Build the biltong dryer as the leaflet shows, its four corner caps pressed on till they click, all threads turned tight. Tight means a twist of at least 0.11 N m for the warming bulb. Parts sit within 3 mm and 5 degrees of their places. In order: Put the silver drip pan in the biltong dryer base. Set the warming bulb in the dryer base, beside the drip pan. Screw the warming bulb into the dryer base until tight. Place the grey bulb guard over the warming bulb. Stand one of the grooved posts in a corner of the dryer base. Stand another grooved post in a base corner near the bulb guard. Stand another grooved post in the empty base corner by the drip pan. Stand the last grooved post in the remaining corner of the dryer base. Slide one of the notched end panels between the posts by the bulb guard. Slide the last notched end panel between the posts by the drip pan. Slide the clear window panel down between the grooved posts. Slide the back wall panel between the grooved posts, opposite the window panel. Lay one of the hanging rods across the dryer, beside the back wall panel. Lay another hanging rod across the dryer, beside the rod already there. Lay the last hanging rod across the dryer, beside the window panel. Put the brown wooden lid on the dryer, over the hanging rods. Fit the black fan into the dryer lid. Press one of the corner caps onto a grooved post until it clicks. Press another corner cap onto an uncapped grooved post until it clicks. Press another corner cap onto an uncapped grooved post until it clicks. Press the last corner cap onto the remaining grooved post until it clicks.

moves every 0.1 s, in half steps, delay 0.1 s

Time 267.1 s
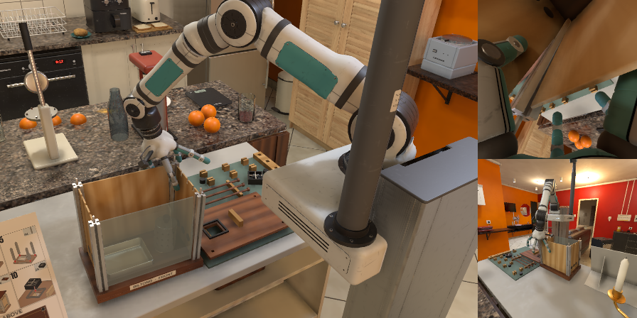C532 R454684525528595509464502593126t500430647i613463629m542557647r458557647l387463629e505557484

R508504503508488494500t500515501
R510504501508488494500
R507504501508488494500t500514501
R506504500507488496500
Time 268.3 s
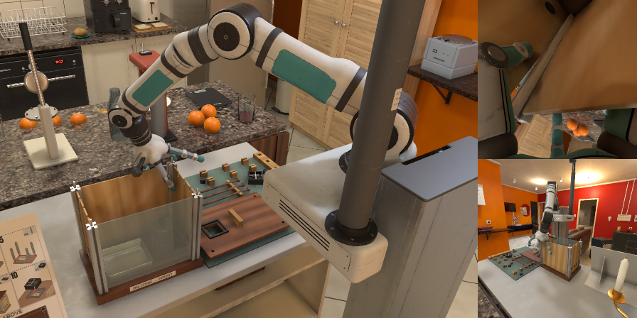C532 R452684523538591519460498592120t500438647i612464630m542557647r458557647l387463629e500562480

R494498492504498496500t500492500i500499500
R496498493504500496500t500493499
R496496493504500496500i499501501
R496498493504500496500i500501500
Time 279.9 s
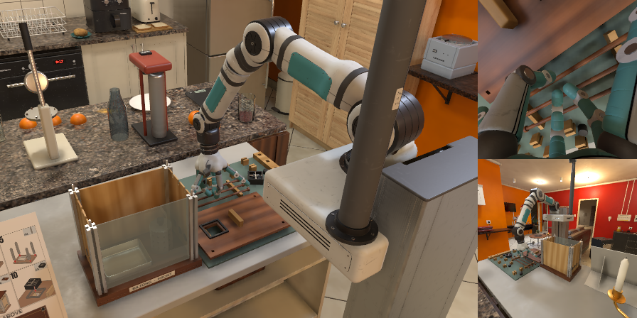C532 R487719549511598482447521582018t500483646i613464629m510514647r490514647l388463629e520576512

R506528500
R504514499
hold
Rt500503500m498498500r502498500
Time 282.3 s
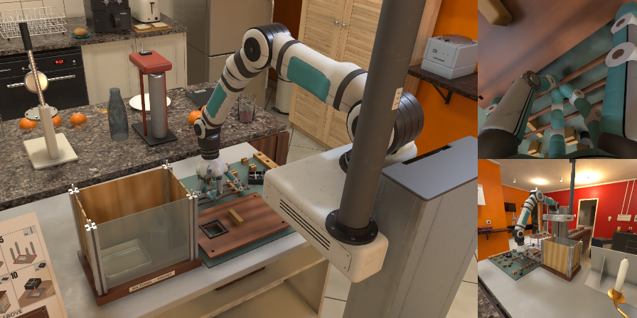C532 R487721549511598482447521582005t500490646i600468640m506509646r493509646l407470644e520580513

R456420501504500501500
R441416503506500503500
R435416500504502504500
R435414494503502503500
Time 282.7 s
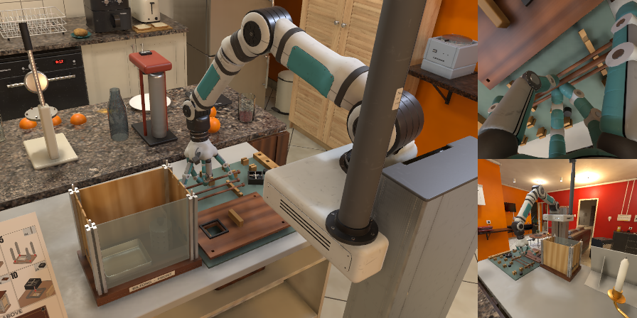C532 R476705550509598486447517583005t500490646i600468640m506509646r493509646l410471645e518569508

R436414487503502503500
R436416479506502503500
R439418470506500503500
R444418457504500504500
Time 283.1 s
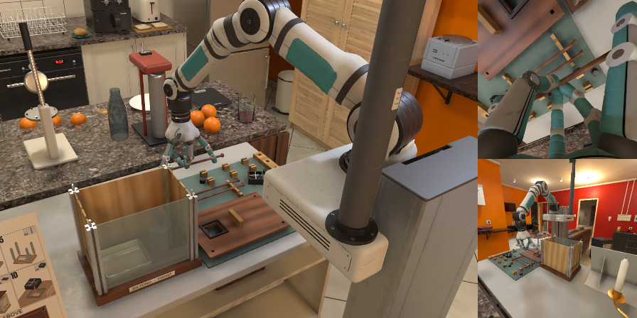C532 R461687546507599489448513584005t500490646i600468640m506509646r493509646l410471645e516560502

R448422448503502503500
R453426439503502503500
R459432428504502504500
R466438418504500504500
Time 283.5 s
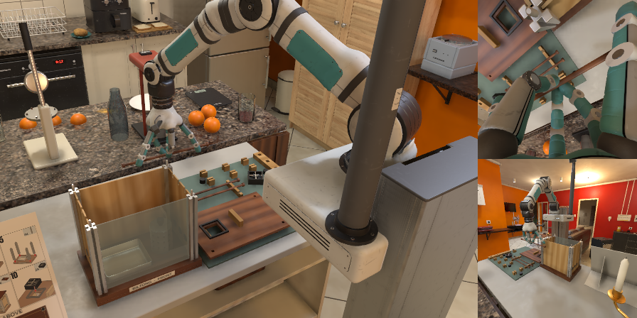C532 R450670535505600492449509585005t500490646i600468640m506509646r493509646l410471645e514550492

R470444411504500501500
R472452407504502501500
R472462404504502504500
R470474402504502504500
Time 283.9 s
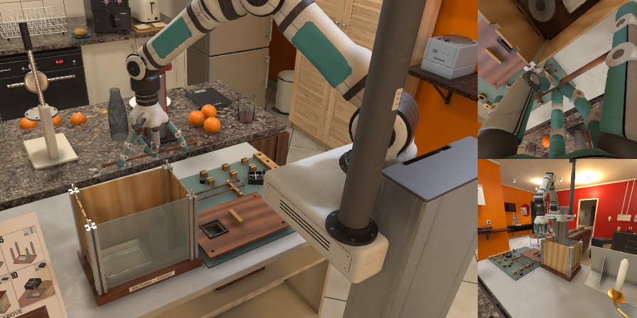C532 R442660515503600496449505586005t500490646i600468640m506509646r493509646l410471645e515539480

R469488401503500503500
R469508412503500503500
R476526428503502503500
R485532453
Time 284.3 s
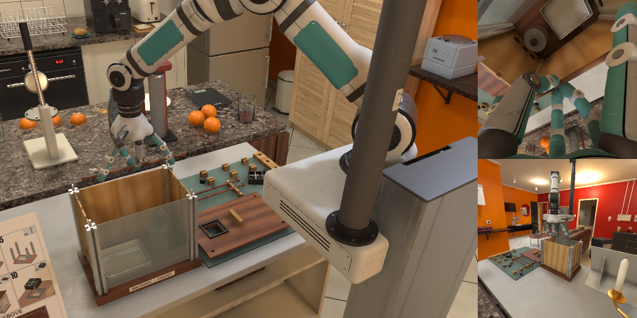C532 R435659496501600499450501586005t500490646i600468640m506509646r493509646l410471645e513536469

R493528473
R499516490
R503504497
hold
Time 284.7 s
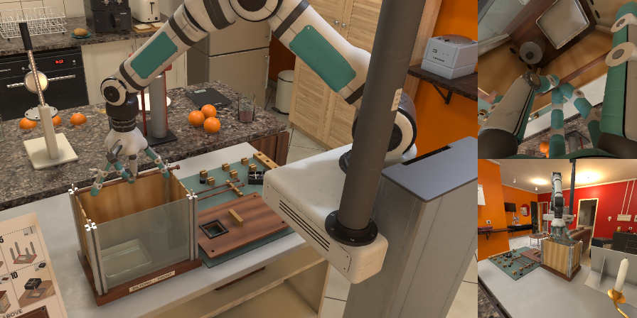C532 R433665491500600500450500587005t500490646i600468640m506509646r493509646l410471645e510539467

hold
R503500500500498503500
R501504499499498504500
R501508499496498507500
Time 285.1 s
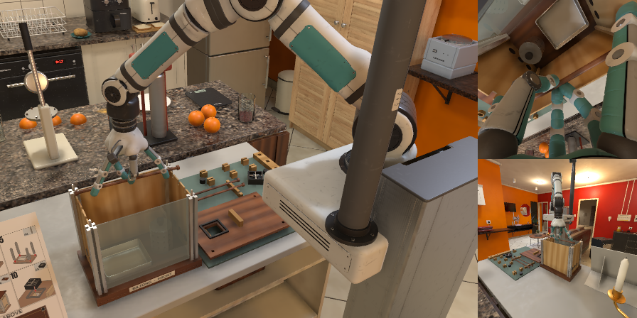C532 R433665490499600499450500586005t500490646i600468640m506509646r493509646l410471645e510538467

R501508499497498508500
R501508499497498508500
R500508497
R499508496m493490493r507491494
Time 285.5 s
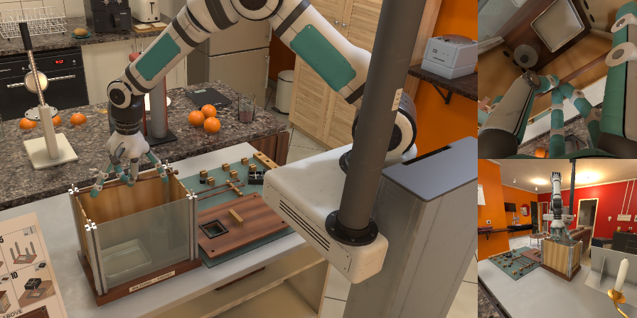C532 R432667490494600497449500586005t500490646i600468640m506509646r493509646l410471645e511538468

R499508496
R499508496501500499500
R500508497501500496500
R503508497503500494500
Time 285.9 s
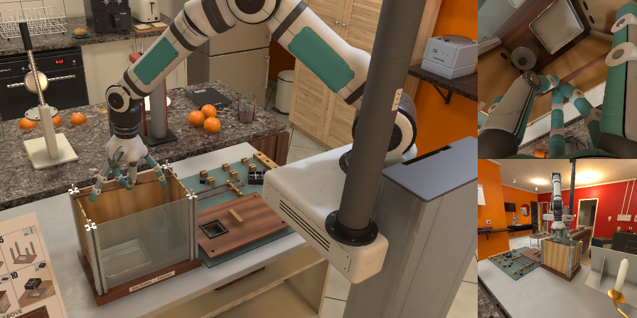C532 R431669490495600497449500586005t500490646i600468640m506509646r494509646l410471645e509540468

R504510499503500494500
R504508501504500496500
R504506501504500496500
hold
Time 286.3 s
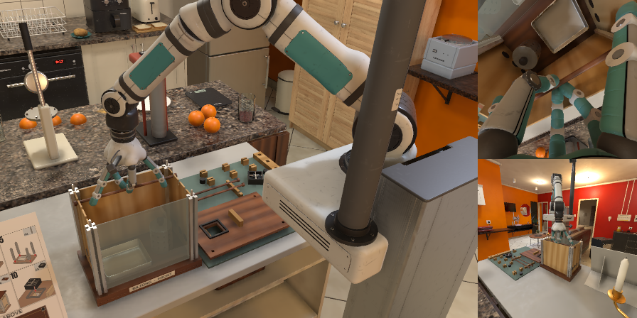C532 R431672490499600500449500586005t500490646i600468640m506509646r494509646l410471645e507542467

hold
R503498500
hold
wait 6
Rt500510495m493491494r505492495
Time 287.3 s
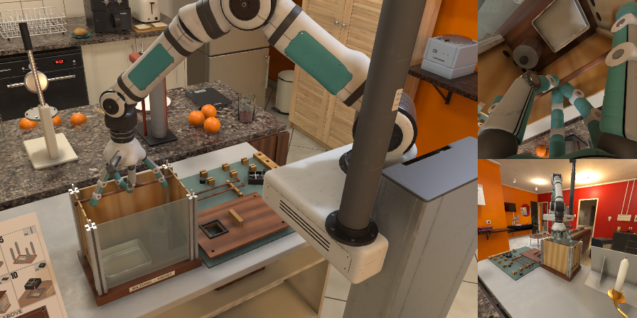C532 R431672490500600500449500586005t500490646i600468640m506509646r494509646l410471645e507543467

Rt500504498m497496498r503496498
R504500499t500500499m500501500r500501500
Rt500500499
Rt500500499m501501500r500501500
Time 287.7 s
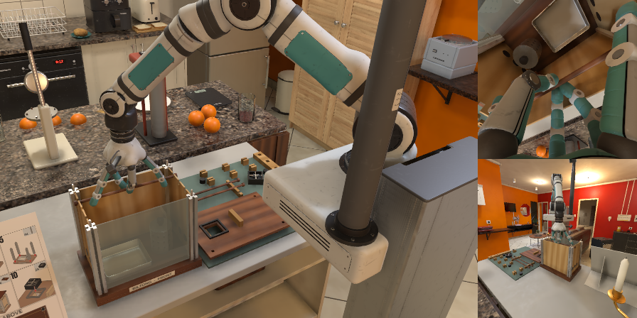C532 R431672490499600500449499586007t500489646i600468640m507510647r493510646l410471645e507543467

Rt500499500r499500500
Rt500498500m501501499r499501499
Rt500497500m501502499r498502499
hold
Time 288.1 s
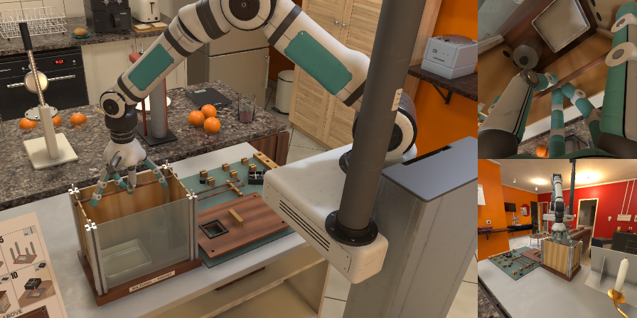C532 R431672490500600500449500586010t500487646i600468640m508511646r492511646l410471645e507543467

Ri504499497l493498496
Ri507498495m501501501r499501501l487496492
Rt500499501i510497492l484495490
Ri507497494l487496491
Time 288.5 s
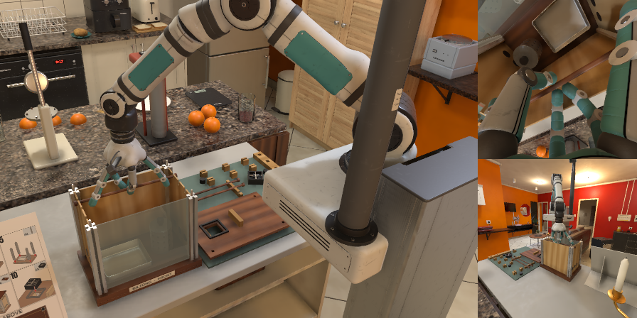C532 R431672490500600500449500586015t500485646i604467637m509513646r491513646l402468640e507543467

Rt500499500i506498495l490497492
Ri504498496l492498494
Ri503499497
hold
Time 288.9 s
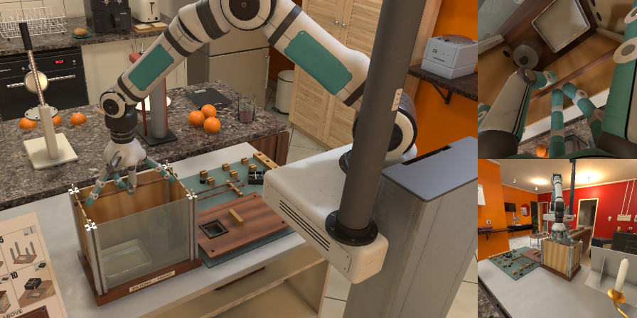C532 R431672490500600500449500586016t500484646i611464631m509513647r490513646l389464631e507543467

R504480499i503499497
R504456499t500499500m501501500r500501500
R504444504
R506444514l500500499
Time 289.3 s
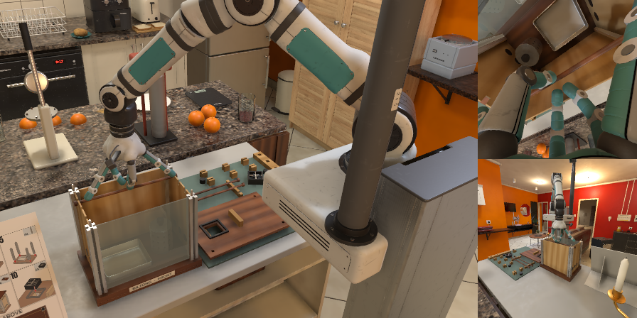C532 R431666490499600500449499586017t500484646i612464630m510513647r491513646l388464630e508541466

R508454537
R514466559
R521484581
R528500593500498500500l500500501
